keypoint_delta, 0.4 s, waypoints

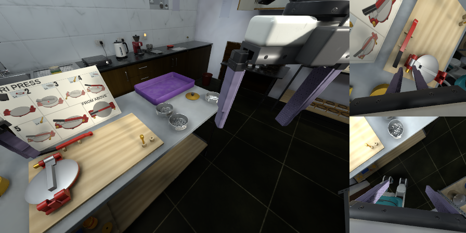R 164 167 182, 0 100 0, 100 0 5, 128. L -534 389 234, 30 95 -8, 94 -31 -15, 34. Base. Camera 481, 0 66 75, 100 0 0

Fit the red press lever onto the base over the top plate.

L504495510503501538506499490 B500500500
